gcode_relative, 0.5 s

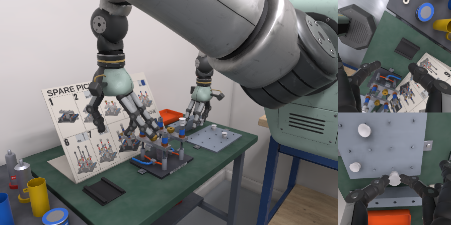R 509 -229 85, 1 0 -100, -2 100 0, 14, tips 0 -17 144, 23 83 142, 0 15 146, -23 83 143. L 423 270 223, 1 1 -100, 90 44 1, 50, tips 0 35 145, 23 -99 133, 0 -33 147, -23 -96 135. Base. Camera -47 613 463, 62 -71 -33, -75 -66 2

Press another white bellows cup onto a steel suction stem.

T1 G91 G1 X13.1 Y77.9 Z71.4 A0.0 B0.0 C0.0 S0.0
T1 M100 (index) 0.0 -3.1 0.8
T1 M100 (ring) 0.0 -1.4 0.7
T2 G91 G1 X0.0 Y0.5 Z-0.1 A0.0 B0.0 C0.0 S50.4
